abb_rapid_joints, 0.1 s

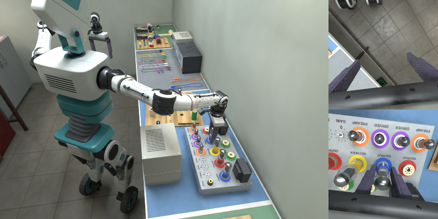R joints 74 116 -94 81 100 -73 28, 159 -715 96, 1 0 -100, 90 44 1, 39. L joints 113 36 -98 92 -71 95 -125, 479 177 283, 0 0 -100, 0 100 0, 128. Torso joints 363. Base. Camera -626 -763 916, 71 29 -64, 38 -93 -1
T_ROB_R: MoveAbsJ [73.9,116.0,-93.8,81.4,100.3,-72.7,27.7], vmax, fine, tool0;
T_ROB_R: g_MoveTo 39.5;
T_ROB_L: MoveAbsJ [113.3,36.4,-98.4,91.6,-71.2,95.1,-125.3], vmax, fine, tool0;
T_ROB_L: g_MoveTo 128.0;
Set_torso [363.0];
Set_base [0.0,0.0,0.0];

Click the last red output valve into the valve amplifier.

T_ROB_R: MoveAbsJ [73.1,117.1,-89.6,82.2,100.0,-76.2,28.1], vmax, fine, tool0;
